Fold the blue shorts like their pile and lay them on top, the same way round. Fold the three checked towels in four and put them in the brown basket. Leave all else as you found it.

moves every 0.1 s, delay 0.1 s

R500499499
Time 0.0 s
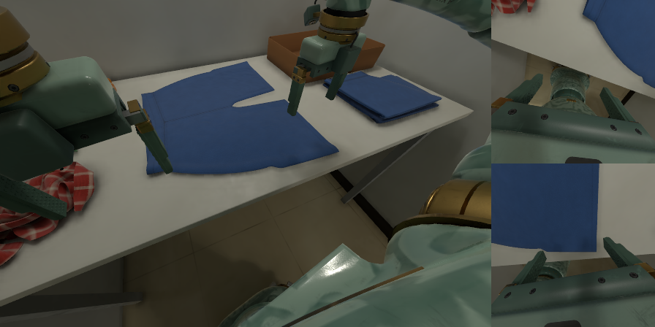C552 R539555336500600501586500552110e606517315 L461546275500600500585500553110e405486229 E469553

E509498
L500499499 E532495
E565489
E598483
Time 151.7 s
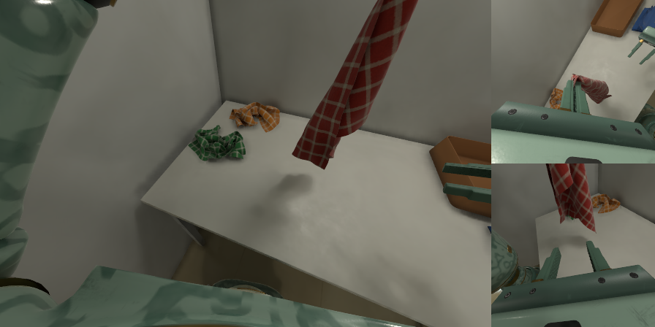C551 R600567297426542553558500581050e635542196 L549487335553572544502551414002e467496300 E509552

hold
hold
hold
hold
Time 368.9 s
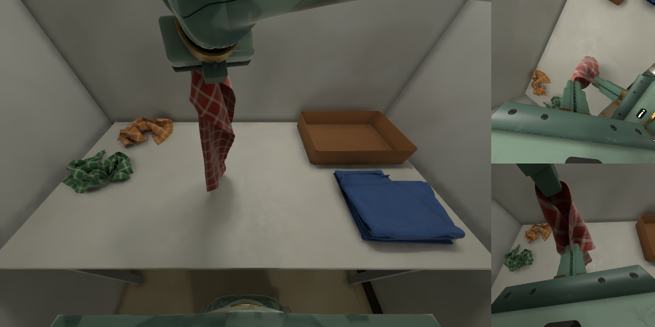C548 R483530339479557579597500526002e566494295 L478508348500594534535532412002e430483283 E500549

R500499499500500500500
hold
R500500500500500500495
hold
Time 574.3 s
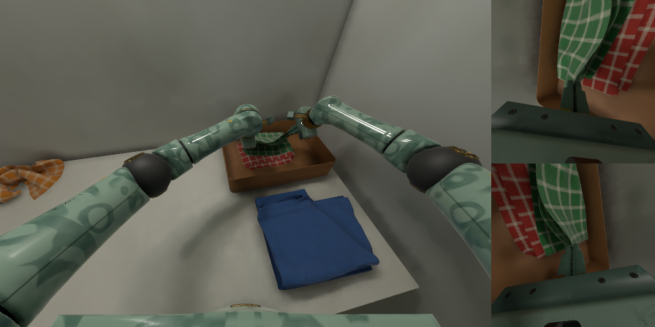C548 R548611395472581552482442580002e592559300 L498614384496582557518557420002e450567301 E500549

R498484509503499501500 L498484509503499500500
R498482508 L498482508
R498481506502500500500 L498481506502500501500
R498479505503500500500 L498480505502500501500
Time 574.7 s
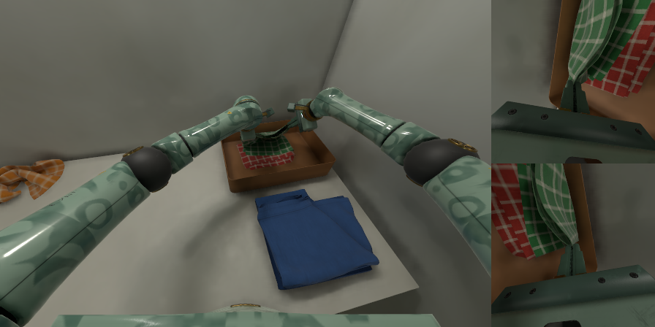C548 R548604399470579554482440578002e589557301 L498607388495580560518560422002e451564302 E500549

R499478505 L499478505502500501500
R499476504502500501500 L500476504502500500500
R499475503 L499475503502500500500
R500473502 L499474501
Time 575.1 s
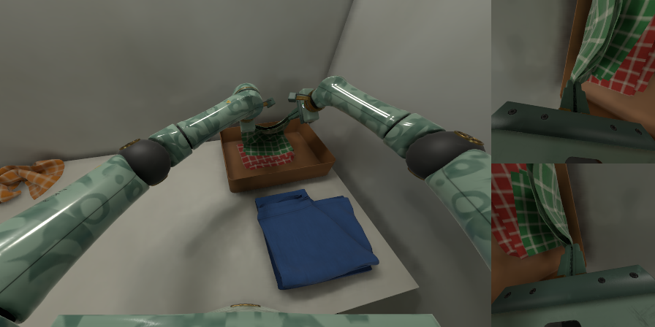C548 R547595401470577557483437576002e589553302 L497598390494578563517563424002e451560303 E500549

R499473500 L499473500
R500473498498500499500 L500473498498500500500
R501473495496500499500 L501472494496500500500e501483503
R501473492496500499500 L502472491496500499500e500483504
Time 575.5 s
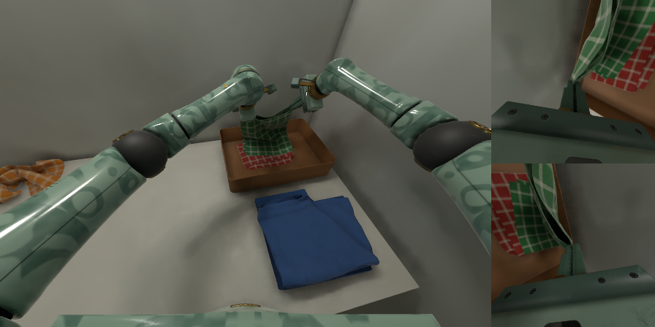C548 R547584402470577556483437576002e589548303 L497587390494578563517562424002e451555304 E500549

R502472489496500499500 L502472490496500499500
R503472488496500499500 L502473488495500499500
R502473488495500499500e503481498 L503473487495500499500
R502474487495500499500 L503474487495500499500
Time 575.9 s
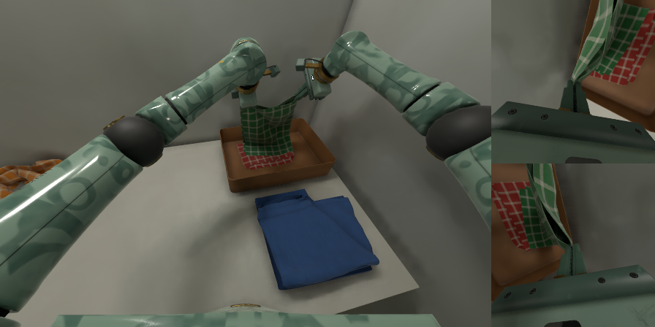C548 R548572398471580552482442580002e590541303 L498575386496582558518557420002e451549306 E500549

R503475486495500499500 L502474487495500499500
R503475486494500499500 L502475486494500499500
R503476485494500499500 L503476485494500499500
R503477484494500499500 L503477484495500499500
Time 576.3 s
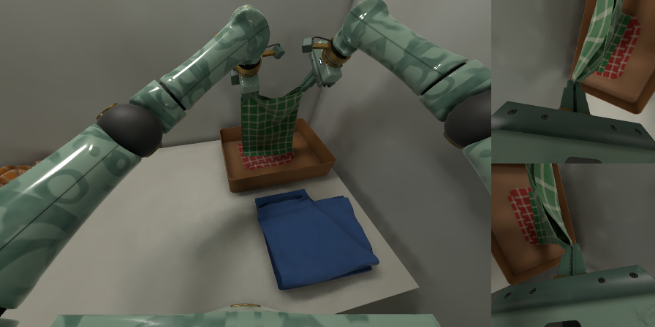C548 R549561392472585545481449584002e591534303 L499565381497586551519551416002e452543306 E500549

R504480484494500498500 L503480483495500499500
R503484484495499498500 L504483483495500499500
R503487483495499499500 L504487483494500499500
R504489483495500499500 L503490483494500500500
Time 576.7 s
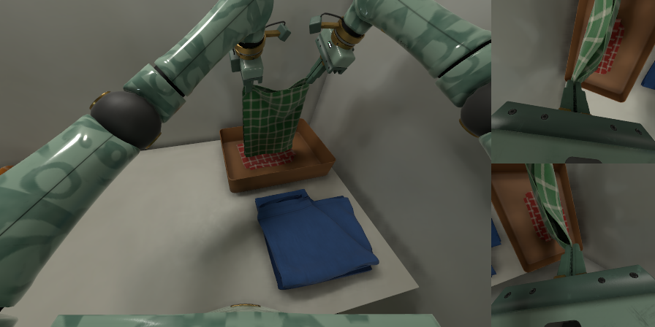C548 R550553386474589538480456587002e592528302 L501556374499589545520544412002e453538306 E500549

R504491482495500499500 L503491482495500499500
R503492482495500499500 L503492482495500499500
R503493481495500499500 L503493482495500499500
R504494482495500499500 L504494482495500499500
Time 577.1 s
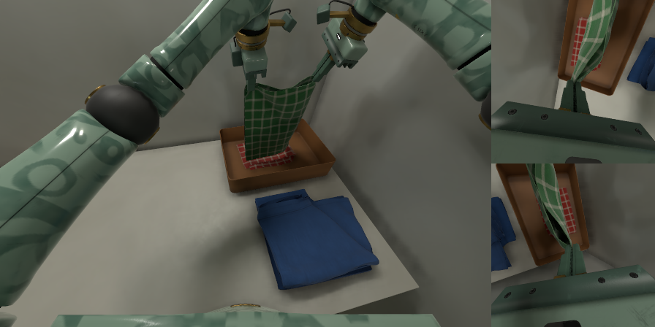C548 R552549378475591532479462590002e595526300 L502552367500593538521537409002e453536306 E500549

R505495482495500499500 L503495482496500499500e493491501
R504496481496500499500 L503496481496500499500e490488501
R503497482496500499500 L503498482496500499500
R502498489 L502498488497500500500
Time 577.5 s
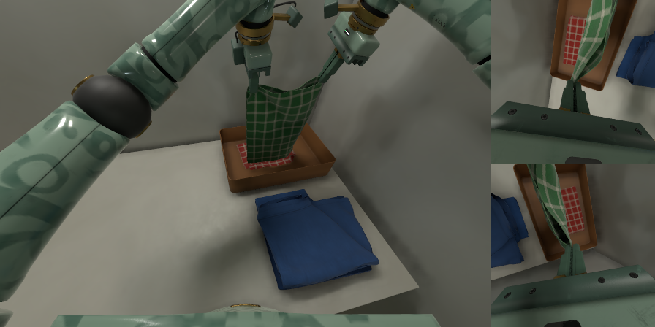C548 R554547371476593527479468592002e599524298 L504550360501595533521532408002e451533306 E500549

R501499496
hold
hold
hold
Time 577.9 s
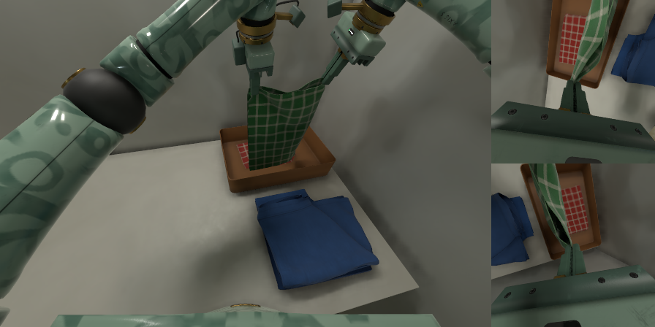C548 R554547368477594524479471593002e601523297 L505550357501595530521529407002e450531306 E500549

hold
hold
R499499499
hold
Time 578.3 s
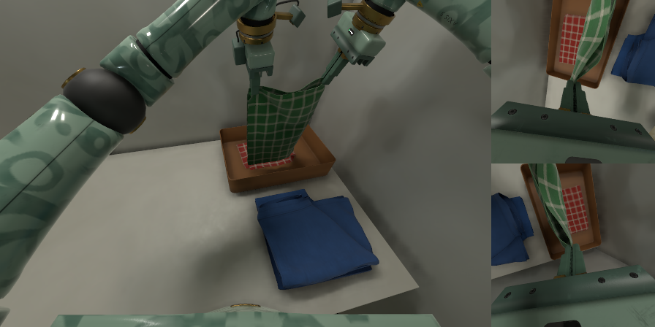C548 R554547368477594524479471593002e600523297 L505550357501595530521529407002e450531306 E500549

L500500499
hold
hold
hold
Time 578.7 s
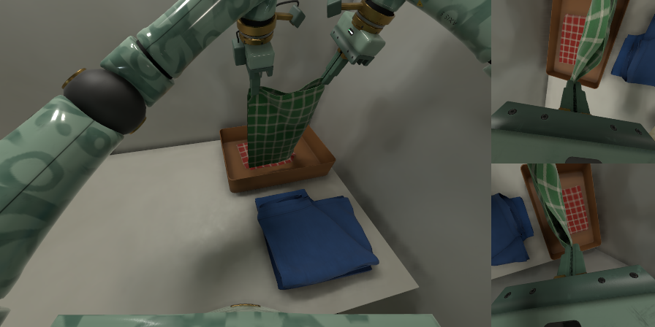C548 R554547368477594524479471593002e600523297 L505550357501595530521529407002e450531306 E500549

hold
hold
hold
hold
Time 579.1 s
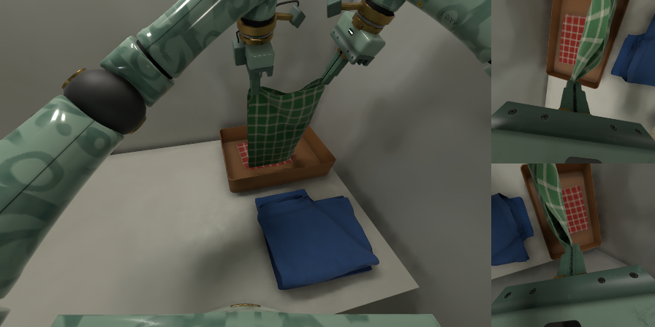C548 R554547368477594524479471593002e600523297 L505550357501595530521529407002e450531306 E500549

hold
hold
hold
hold
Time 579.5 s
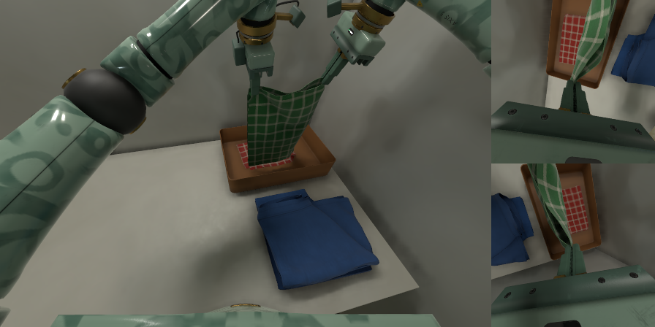C548 R554547368477594524479471593002e600523297 L505550357501595530521529407002e450531306 E500549

hold
hold
hold
hold
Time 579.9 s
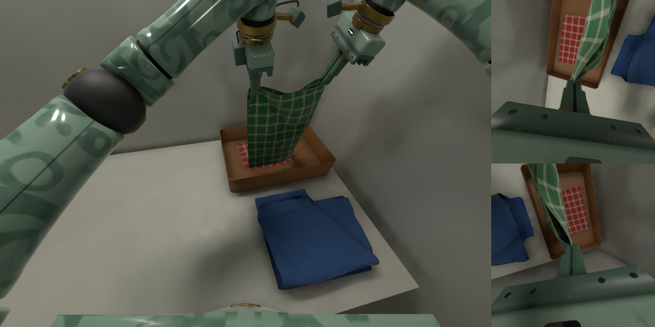C548 R554547368477594524479471593002e600523297 L505550357501595530521529407002e450531306 E500549

hold
hold
hold
L499499498
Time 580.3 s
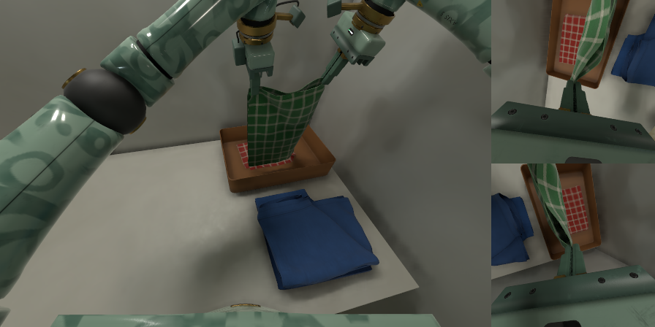C548 R554547368477594524479471593002e600523297 L505550357501595530521529407002e450531306 E500549

R497501493499500500500 L495501493499500499500
R493502488498500500500 L491504487498500499500
R492504487498500500500 L490507486
R493506488498500500500 L492508488498500500500
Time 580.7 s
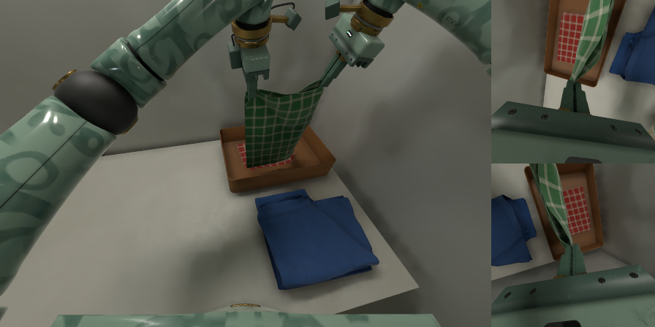C548 R552548365477595523478472594002e601523296 L502551354502596529522528406002e446532306 E500549

R497510492 L495511493e486500500
R499512497 L498514497
R498514502501500500500 L498514502501500500500
R497514506503500501500 L498514506503500500500
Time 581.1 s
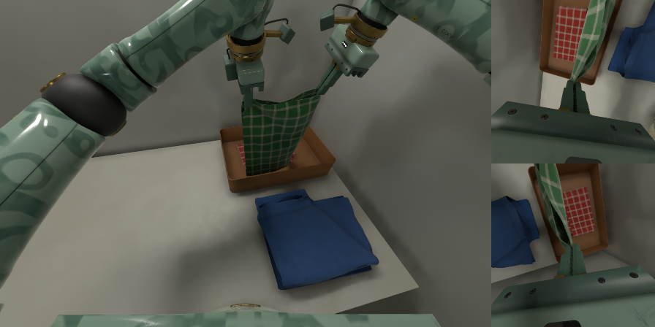C548 R551552363477595522479473594002e603525296 L501557351502596528521527406002e440533307 E500549

R497511514506500501500e499509503 L496511514505500501500
R496508522507500501500e494507505 L496508521507500501500
R494506526508500502500e491507507 L495505525508500502500
R493505526509500502500 L494505525509500502500
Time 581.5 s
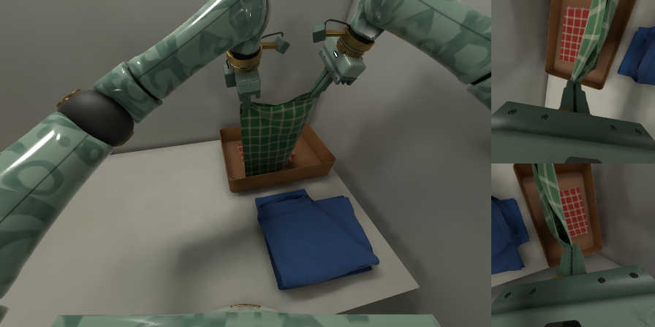C548 R549557370476592529479465591002e602529297 L499561358501593536521535409002e440539307 E500549

R494505525510500502500 L495505524510500502500
R494505525510500502500 L495506524510500502500
R494507526510500502500 L495507524510500501500
R494508525510500502500 L495508523510500501500e501517498
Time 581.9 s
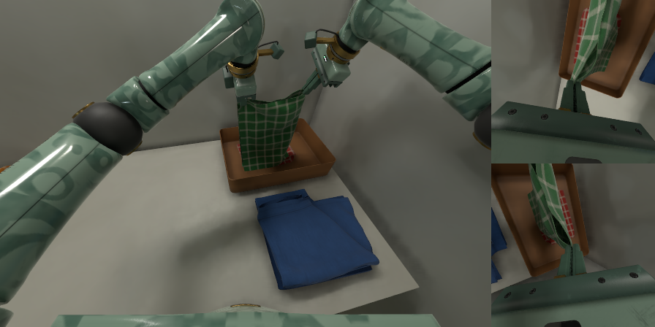C548 R547560381473587541480453586002e599533299 L496564369498588547519547414003e442544307 E500549

R495509524509500502500 L495509522509500502500
R495509524509500502500 L496509521509500502500
R495509523509500502500 L496508521509500502500
R495509521508500502500 L496509519508500501500
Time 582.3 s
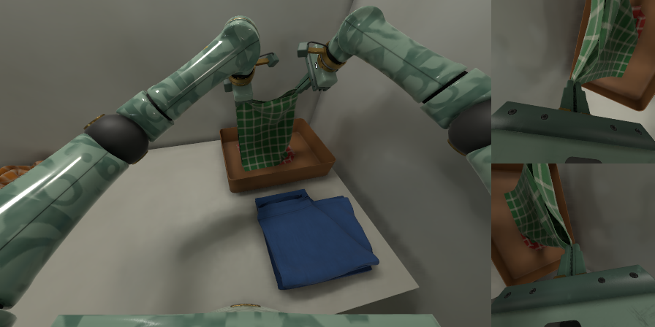C548 R544564392470580552481442579002e595538302 L494568378495581558518558420003e443549306 E500549

R495508519507500502500 L496509517507500501500
R496508518507501502500 L497509516507500501500
R496508517507501501500 L497508515506500501500
R497508515506500501500 L497508514505500501500
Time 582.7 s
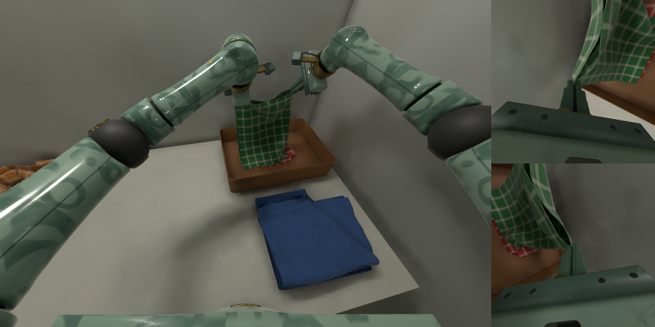C548 R543568400468574559483434573002e591542303 L493572386494575566517566427003e443551306 E500549

R496507514505500501500 L497507512505500501500
R497508513504500501500 L497507511505500501500
R497507512504500501500 L497507511505500500500
R498507510504500501500 L498507510504500500500
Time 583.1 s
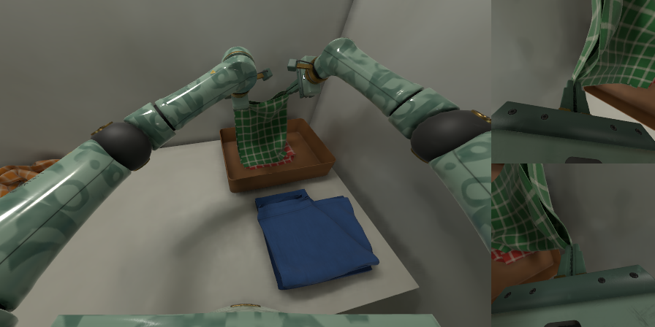C548 R541572406467570564484429569002e586545305 L491576392493570571516571431003e443553305 E500549

R499504506 L499504505
hold
R500498499501501500500
hold
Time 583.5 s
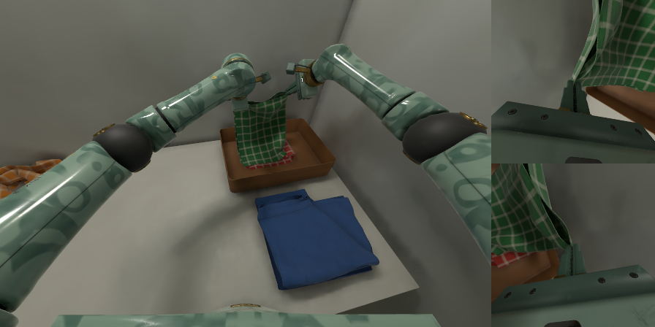C548 R541573409467568566485427567002e584546305 L491577394493569572516573433003e443554305 E500549

L500499500
L500499500501500500500
hold
hold
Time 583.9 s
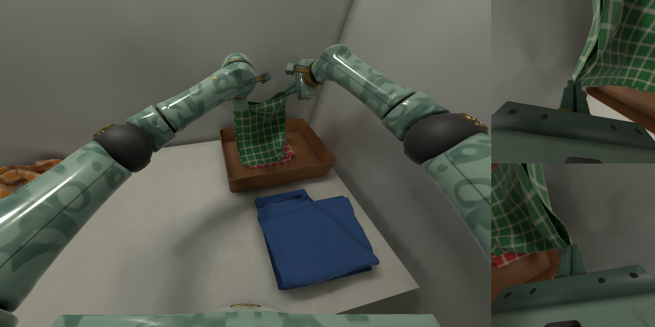C548 R541573408467567566485427567002e584546305 L491577394493568573515573433003e443554305 E500549

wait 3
R499499503501500500500 L500499500501500501500
R498499506502500500500 L500500502502500501500
R497499508503500500500 L500500502503500501500
R497499508503500501500 L499500502
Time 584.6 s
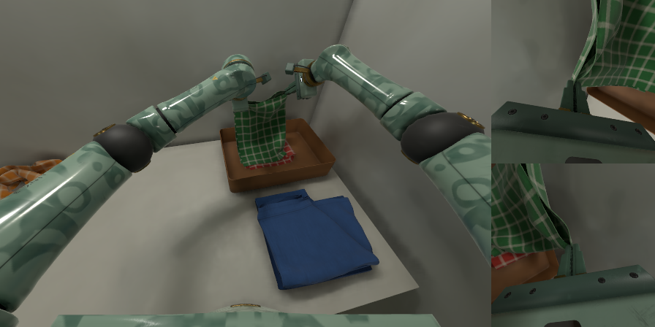C548 R540573410467567567485426566002e583546306 L491577394492567574515574434003e443554305 E500549

R498499507503500501500 L499499502503500501500
R498499507503500500500 L500499502
R499499504502500500500
L500499500501500500500
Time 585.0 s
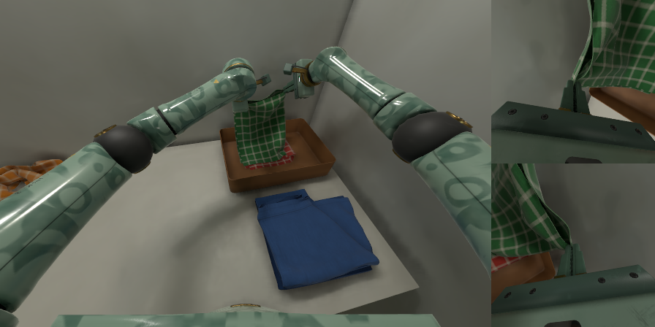C548 R539573413467564569486424563002e579547306 L491578396491565576514576437003e443554305 E500549

hold
hold
hold
hold
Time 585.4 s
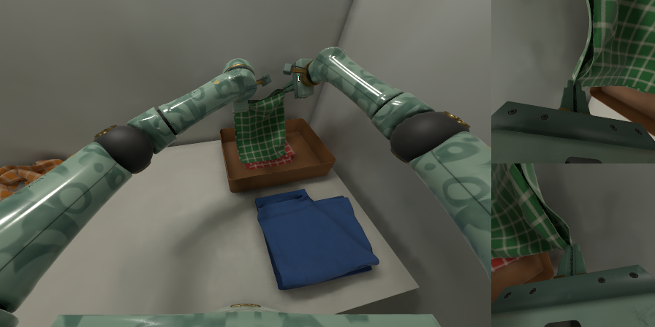C548 R539573414466563570486423562002e579547306 L491578396491564576514577437003e443554305 E500549

hold
hold
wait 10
R500504499 L499504501
R500508498 L498508503501500500500
